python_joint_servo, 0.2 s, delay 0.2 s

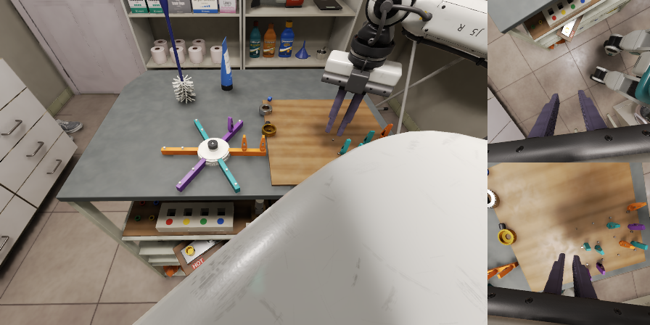R joints 90 107 -81 120 -85 97 -98, 275 -490 100, 1 1 -100, -93 -37 -1, 17. L joints 101 48 -78 120 107 -103 14, 359 180 178, 0 0 -100, -88 -48 0, 40. Torso joints 370. Base. Head -42 50. Camera 127 -52 454, 47 -43 -77, -67 -74 0
right.servo_j([1.571, 1.862, -1.419, 2.099, -1.489, 1.693, -1.712])
right.gripper.move(0.017)
left.servo_j([1.764, 0.833, -1.363, 2.099, 1.871, -1.800, 0.247])
left.gripper.move(0.040)
torso.move(0.370)
base.move(0.000, 0.000, 0.000)
head.move(-0.737, 0.878)

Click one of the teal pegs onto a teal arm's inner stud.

right.servo_j([1.517, 1.989, -1.511, 2.081, -1.547, 1.571, -2.112])
left.servo_j([1.764, 0.832, -1.364, 2.100, 1.870, -1.800, 0.248])
head.move(-0.735, 0.878)
